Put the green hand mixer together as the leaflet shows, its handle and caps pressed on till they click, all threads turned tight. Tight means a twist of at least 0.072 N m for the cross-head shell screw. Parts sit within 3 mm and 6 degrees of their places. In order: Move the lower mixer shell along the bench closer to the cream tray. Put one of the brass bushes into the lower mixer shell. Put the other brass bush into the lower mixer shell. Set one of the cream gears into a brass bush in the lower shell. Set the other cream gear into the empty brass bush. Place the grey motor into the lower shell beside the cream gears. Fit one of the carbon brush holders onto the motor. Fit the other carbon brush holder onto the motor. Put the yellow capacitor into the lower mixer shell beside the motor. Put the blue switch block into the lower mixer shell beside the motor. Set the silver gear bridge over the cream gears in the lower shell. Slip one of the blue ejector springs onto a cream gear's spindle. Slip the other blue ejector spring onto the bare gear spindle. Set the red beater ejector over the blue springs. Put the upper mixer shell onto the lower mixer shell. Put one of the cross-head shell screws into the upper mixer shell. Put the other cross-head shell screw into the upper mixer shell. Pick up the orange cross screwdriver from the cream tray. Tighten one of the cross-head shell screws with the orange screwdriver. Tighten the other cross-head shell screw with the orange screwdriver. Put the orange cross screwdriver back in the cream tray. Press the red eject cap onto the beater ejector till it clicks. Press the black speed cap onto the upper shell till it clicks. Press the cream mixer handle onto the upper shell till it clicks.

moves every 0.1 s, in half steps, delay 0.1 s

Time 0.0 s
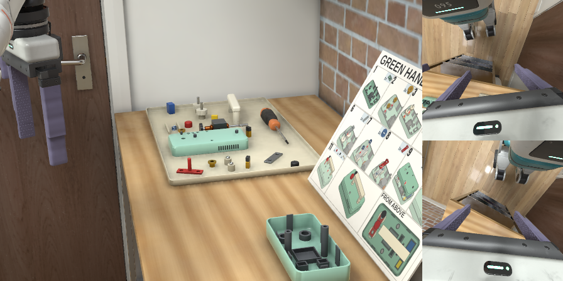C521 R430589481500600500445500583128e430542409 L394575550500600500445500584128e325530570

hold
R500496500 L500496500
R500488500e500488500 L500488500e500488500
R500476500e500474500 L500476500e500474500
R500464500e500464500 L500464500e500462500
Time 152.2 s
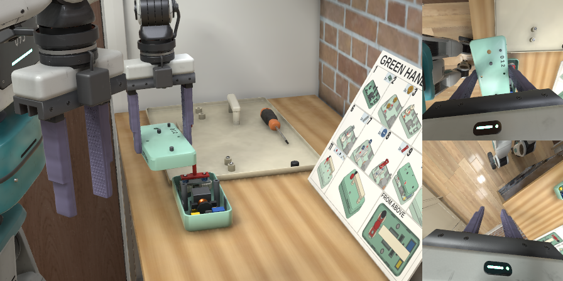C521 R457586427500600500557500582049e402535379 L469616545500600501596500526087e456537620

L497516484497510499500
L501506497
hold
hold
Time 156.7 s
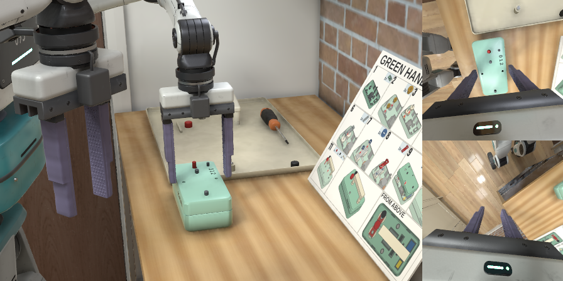C521 R457586427500600500557500582049e402535379 L488624534500600500598500519093e467542604

L531470574e470490552
L542490591500500500488e464498559
L544500601e463506558
L545502603501500502460e465512552
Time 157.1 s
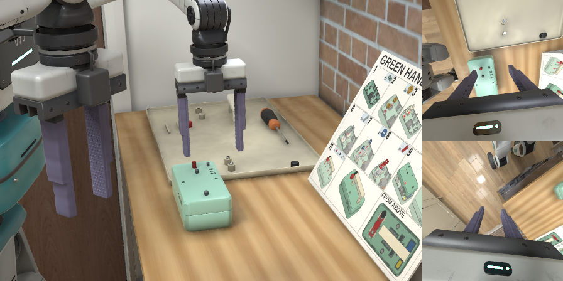C521 R457586427500600500557500582049e402535379 L495619551500600500598500519091e461540615

L541504594500500500460e471512541
L535512576502500499460
L521524548502500499478
L507536519
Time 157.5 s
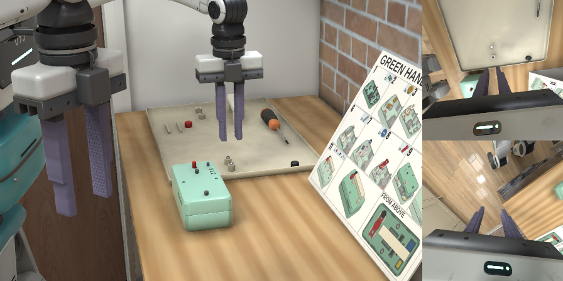C521 R457585427500600500557500582049e402535379 L504620570500600500598500519019e454543625

L502526504
L502510499
hold
hold
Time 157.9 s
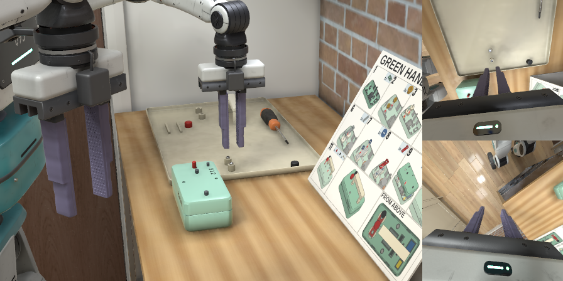C521 R457586427500600500557500582049e402535379 L504625571500600500598500519019e454545625

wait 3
L497516508
L497532517
L497540521
L497540521
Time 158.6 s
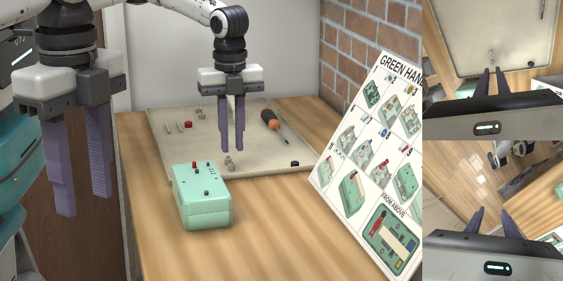C521 R457586427500600500557500582049e402535379 L504628572500600500598500519019e453547626

L496536515
L498530505
L500518500
L500506500e503494496
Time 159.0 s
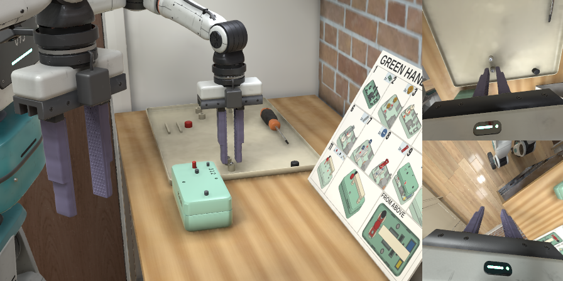C521 R457586427500600500557500582049e402535379 L503636575500600500598500519019e452550628

hold
L500498500500500500481
hold
hold
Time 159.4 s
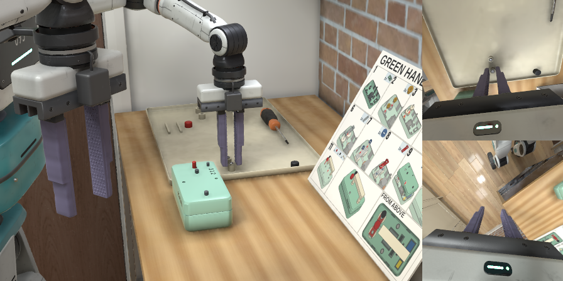C521 R457586427500600500557500582049e402535379 L503637576500600500598500519019e453549627

hold
hold
hold
L500474500
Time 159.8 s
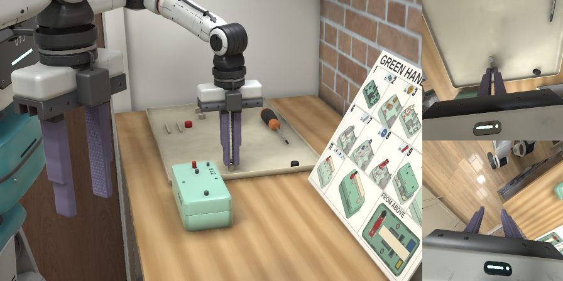C521 R457586427500600500557500582049e402535379 L503637576500600500598500519008e453549627

L500444500
L499426498
L499422494
L495432471
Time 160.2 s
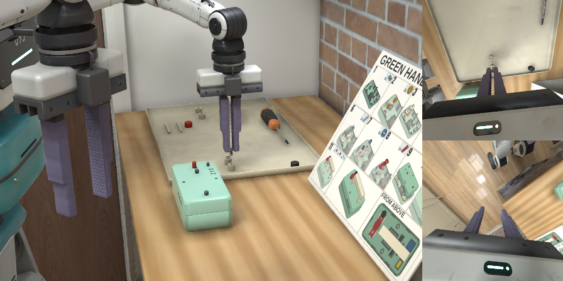C521 R457586427500600500557500582049e402535379 L503627575500600500598500519008e451546628

L488448443e518470473
L483472415e534474455
L481492396e545484441
L481500387e547490433
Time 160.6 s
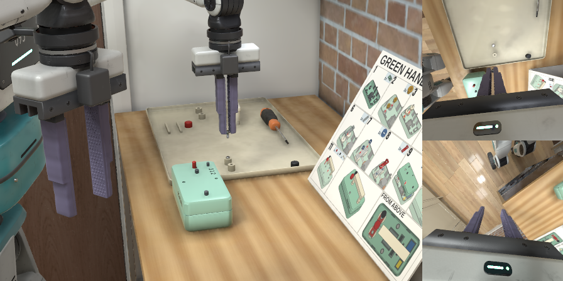C521 R457586427500600500557500582049e402535379 L501615564500600500598500519008e455540623

L480502390e542488431
L482506400
L485510414
L490524447
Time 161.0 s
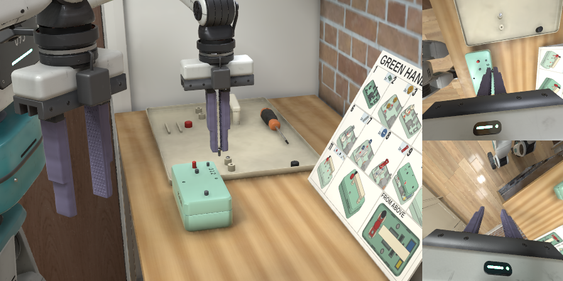C521 R457586427500600500557500582049e402535379 L497616540500600501598500519008e465538607

L497534479
L499528498
hold
L500502500
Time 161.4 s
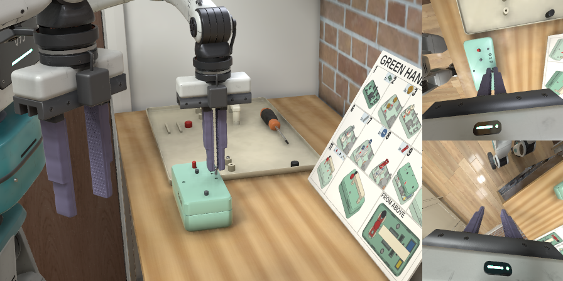C521 R457586427500600500557500582049e402535379 L495621533500600500598500519008e468541602

hold
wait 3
L501500502
L501502502
L499506503
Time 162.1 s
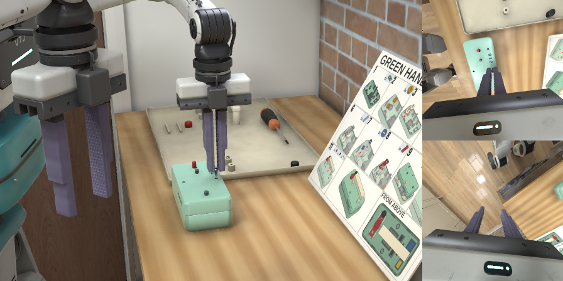C521 R457586427500600500557500582049e402535379 L495622533500600500598500519008e468541602

L499510503
L501510502
L500510500
L500510500
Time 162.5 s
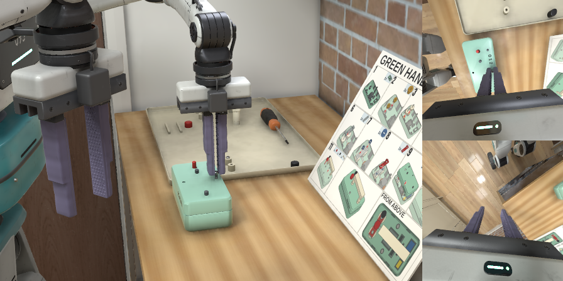C521 R457586427500600500557500582049e402535379 L495624534500600500598500519008e468542602

L500510500
L500500500
hold
hold
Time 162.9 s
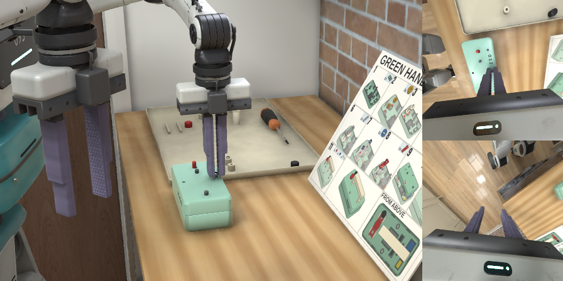C521 R457586427500600500557500582049e402535379 L495624534500600500598500519008e468542602

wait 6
L497502499
hold
L499502498
L502502499
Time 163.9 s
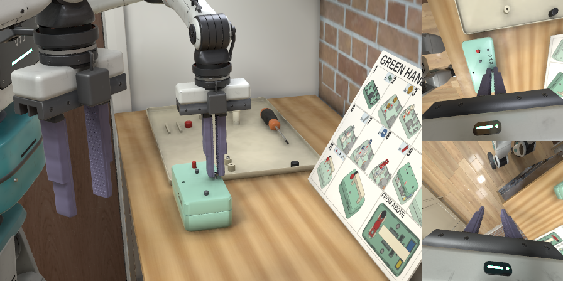C521 R457586427500600500557500582049e402535379 L495624533500600500598500519008e468542602

L503500501
hold
L501500502
L499500503
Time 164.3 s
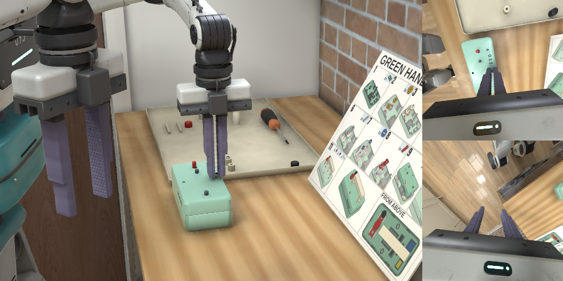C521 R457586427500600500557500582049e402535379 L495624534500600500598500519008e468542602

L498504501
L498506501
L500506500
hold
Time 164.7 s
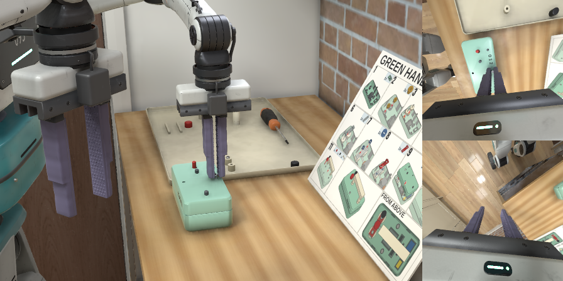C521 R457586427500600500557500582049e402535379 L495625534500600500598500519008e468543602

L500502500
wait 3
L500500500500500500510
L500500500500500500506
hold
hold
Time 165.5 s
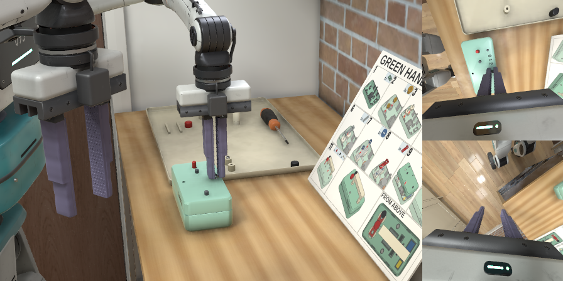C521 R457586427500600500557500582049e402535379 L495625534500600500598500519014e468543602

hold
hold
hold
hold
L500476504
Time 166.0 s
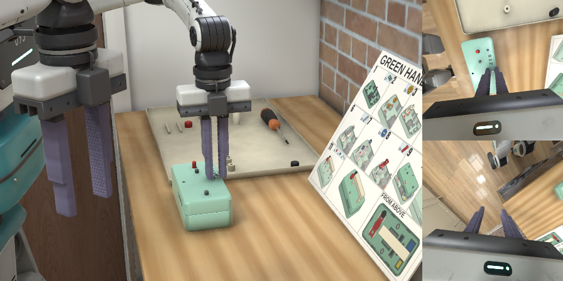C521 R457586427500600500557500582049e402535379 L495625534500600500598500519014e468543602

L503456516
L508464549
L511486583500500500503
L517498603e458500574
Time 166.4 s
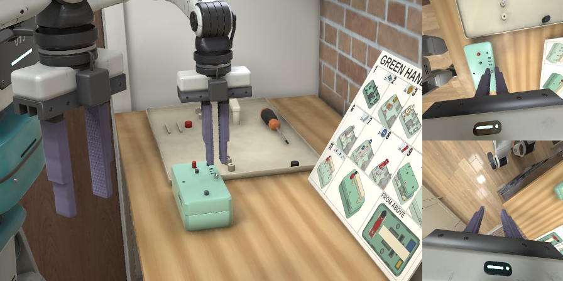C521 R457586427500600500557500582049e402535379 L496619539500600500598500519014e466541607

L517500609500500500504e455500568
L517498608
L516502606502500499500
L516506597
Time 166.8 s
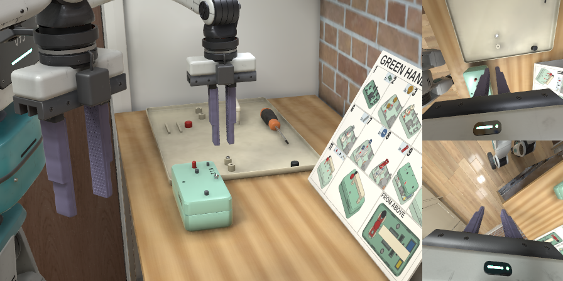C521 R457586427500600500557500582049e402535379 L499618562500600499598500519018e456542623

L512514581
L507526548
L502536517
L501524502e502504499
